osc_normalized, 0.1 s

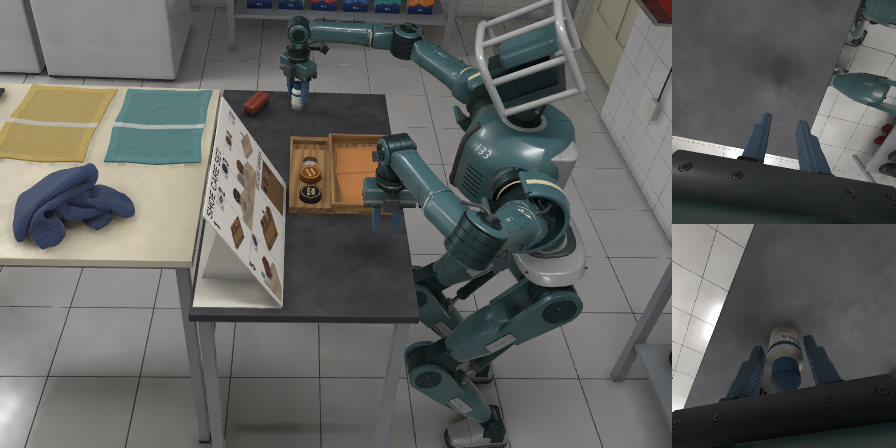R 539 -489 41, -1 2 -100, -70 72 1, 47. L 333 168 126, 0 0 -100, -100 -3 0, 30. Base. Camera 518 1301 1162, -5 -74 -67, -100 2 6

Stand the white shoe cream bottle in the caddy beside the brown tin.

[-0.002, -0.002, 0.005, 0.000, 0.000, 0.000, 0.20, 0.000, 0.000, 0.000, 0.000, 0.000, 0.000, 0.46, 0.000, 0.000, 0.000]
